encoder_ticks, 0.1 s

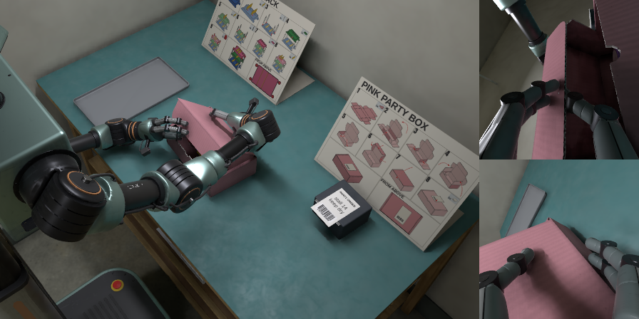R joints 43 -9 43 46 -81 57, 624 42 103, 3 80 -60, 57 -51 -65, 70, tips 0 -42 145, 12 43 147, -12 48 146. L joints -7 0 82 118 -61 -134, 494 60 139, 57 -77 28, 39 -4 -92, 2, tips 0 6 145, 12 -8 147, -12 -19 146. Torso joints 756. Base. Camera -4 -785 1231, 40 47 -79, 77 -64 0
2532,1942,2543,2577,1129,2691,70,0,-42,145,12,43,147,-12,48,146,1970,2051,2983,3396,1355,519,2,0,6,145,12,-8,147,-12,-19,146,756,0,0,2048

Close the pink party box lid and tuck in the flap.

2532,1941,2538,2572,1125,2688,68,0,-44,145,12,43,147,-12,38,146,1992,2049,2950,3401,1356,507,0,0,-11,136,12,7,139,-12,-2,141,755,0,0,2048
